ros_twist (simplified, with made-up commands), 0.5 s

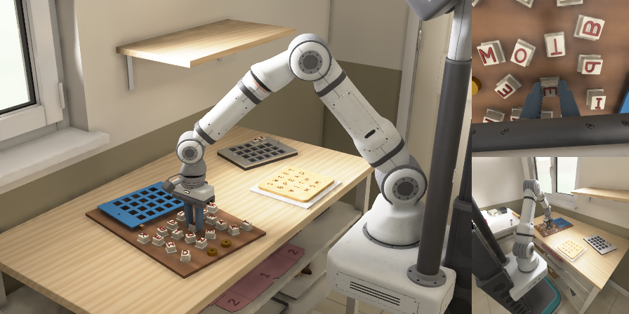R 514 284 31, 0 -1 -100, 100 -3 0, 22. Base. Camera -370 1370 834, 52 -76 -40, -82 -57 0

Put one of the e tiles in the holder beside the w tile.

twist: {linear: {x: 0.008, y: -0.019, z: 0.063}, angular: {x: 0.00, y: 0.00, z: -0.12}}
gripper: {position: 0.000}
cmd_vel: {linear: {x: 0.000, y: 0.000}, angular: {z: 0.000}}
